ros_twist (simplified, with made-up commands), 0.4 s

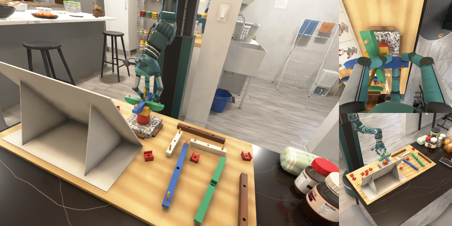R 473 79 131, 1 7 -100, -84 53 3, 29, tips 0 -19 150, 21 12 152, -22 13 152. Base. Camera 1028 321 444, -82 -21 -54, -32 94 12

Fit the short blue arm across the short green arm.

twist: {linear: {x: 0.000, y: 0.000, z: 0.000}, angular: {x: 0.00, y: 0.00, z: 0.00}}
gripper: {position: 0.043}
thumb: {thumb_x: 0.000, thumb_y: -0.019, thumb_z: 0.004}
index: {index_x: -0.004, index_y: -0.002, index_z: -0.001}
middle: {middle_x: 0.000, middle_y: 0.000, middle_z: 0.000}
cmd_vel: {linear: {x: 0.000, y: 0.000}, angular: {z: 0.000}}
